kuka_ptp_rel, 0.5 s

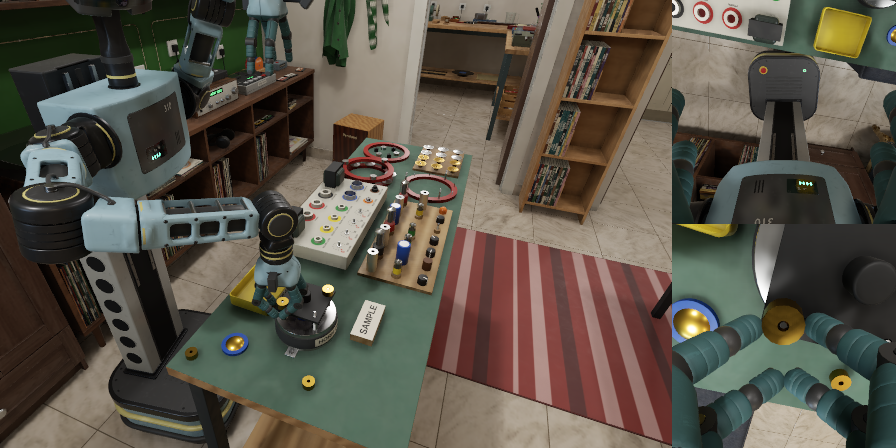R joints 98 56 -106 95 -87 80 -149, 503 -286 103, 0 0 -100, 99 11 0, 23, tips 18 -20 130, 19 20 131, -19 7 127, -19 -8 127. L joints 154 -6 -128 46 -18 111 -46, 412 0 510, 0 0 -100, 0 -100 0, 112, tips 19 66 131, 19 -66 131, -19 -66 131, -19 66 131. Torso joints 674. Base. Camera 703 -811 680, -14 82 -56, 98 19 3

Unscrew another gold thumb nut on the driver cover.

R: PTP_REL {A1 0.32, A2 1.72, A3 -0.14, A4 5.14, A5 -0.94, A6 0.04, A7 66.04}
R: GRIP(28.3)
R: SET_thumb({thumb_x 0.0, thumb_y -1.4, thumb_z 0.0})
R: SET_index({index_x 0.0, index_y 1.4, index_z 0.1})
R: SET_middle({middle_x 0.0, middle_y 11.7, middle_z 3.5})
R: SET_ring({ring_x 0.0, ring_y -12.1, ring_z 3.3})
L: PTP_REL {A1 -0.06, A2 0.04, A3 -0.03, A4 0.07, A5 -0.03, A6 -0.08, A7 -0.03}
